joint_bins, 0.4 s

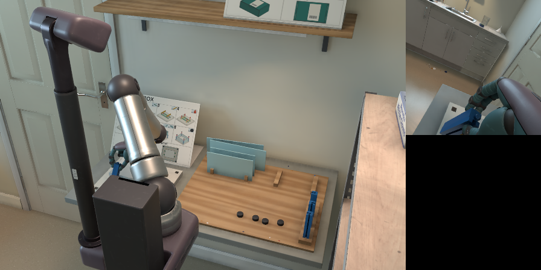R joints -44 51 -24 100 -86 -65 58, 416 361 158, -22 26 -94, 11 96 25, 16, tips 15 32 124, 24 63 125, 7 63 124, -10 43 56, -22 42 51. Torso joints 786. Base. Camera -816 -474 1202, 80 30 -53, 35 -94 -1

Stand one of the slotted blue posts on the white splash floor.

121 148 135 88 123 132 150 3 128 128 128 128 128 128 128 128 128 128 128 128 128 128 128 129 128 128 128
